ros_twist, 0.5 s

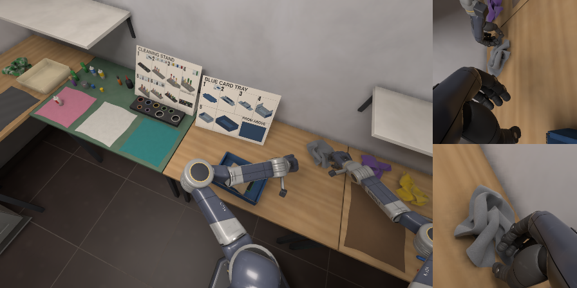R 741 -118 41, 22 -12 -97, 88 46 14, 16, tips 15 31 124, 21 62 125, 4 63 125, -12 63 122, -27 66 109. L 548 151 145, 36 22 -91, -51 86 0, 40, tips 15 -19 125, 21 -74 125, 4 -75 125, -12 -76 122, -27 -77 109. Base. Camera 61 334 1004, 48 15 -86, 37 -93 5

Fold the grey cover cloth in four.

right_twist: {linear: {x: -0.013, y: 0.002, z: -0.002}, angular: {x: 0.06, y: 0.00, z: -0.64}}
right_gripper: {position: 0.029}
right_thumb: {thumb_x: -0.001, thumb_y: -0.015, thumb_z: 0.000}
right_index: {index_x: 0.000, index_y: 0.016, index_z: 0.000}
right_middle: {middle_x: 0.000, middle_y: 0.016, middle_z: 0.000}
right_ring: {ring_x: 0.000, ring_y: 0.016, ring_z: 0.000}
right_little: {little_x: 0.000, little_y: 0.016, little_z: 0.000}
left_twist: {linear: {x: 0.000, y: 0.000, z: 0.000}, angular: {x: 0.00, y: 0.00, z: 0.00}}
left_gripper: {position: 0.040}
left_thumb: {thumb_x: 0.000, thumb_y: 0.000, thumb_z: 0.000}
left_index: {index_x: 0.000, index_y: 0.000, index_z: 0.000}
left_middle: {middle_x: 0.000, middle_y: 0.000, middle_z: 0.000}
left_ring: {ring_x: 0.000, ring_y: 0.000, ring_z: 0.000}
left_little: {little_x: 0.000, little_y: 0.000, little_z: 0.000}
cmd_vel: {linear: {x: 0.000, y: 0.000}, angular: {z: 0.000}}
